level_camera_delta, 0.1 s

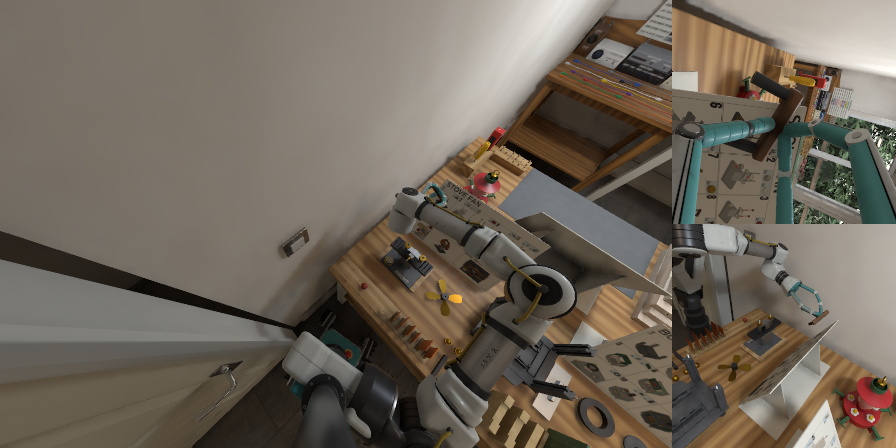R 404 732 525, 68 37 63, 48 -88 0, 7, tips 0 -18 199, 4 4 198, -5 4 198. Base. Camera 995, 0 89 46, 100 0 0

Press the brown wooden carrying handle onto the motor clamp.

R500498498500500500502t500523492i494483494m507482494 B463488505
